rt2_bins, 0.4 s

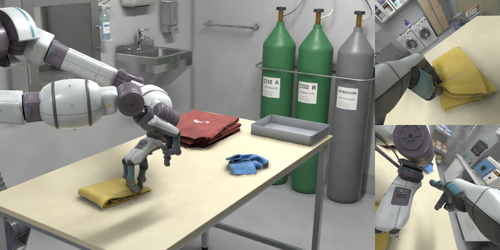R 883 122 155, 0 0 -100, 47 89 0, 0, tips 81 108 104, 24 71 157, 8 54 93. L 761 123 39, 0 -5 -100, 4 100 -5, 5, tips 20 -41 153, 30 -68 155, 6 -65 154. Base. Camera 1885 -1125 764, -56 77 -29, 81 59 0

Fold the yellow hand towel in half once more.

0 128 128 128 128 128 128 255 127 128 128 129 128 128 128 128 128 128 132 128 128 128 128 158 127 158 132 128 98 132 127 101 131 128 128 128
